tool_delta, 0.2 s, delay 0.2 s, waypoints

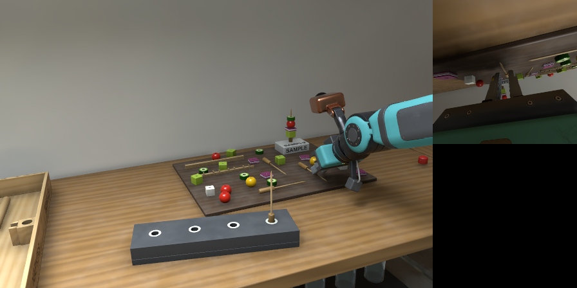R 246 382 892, -25 64 72, -94 0 -33, 16. Base. Camera 419, -2 32 95, 100 5 0

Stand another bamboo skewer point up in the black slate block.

R508501507500499500500 B500500500
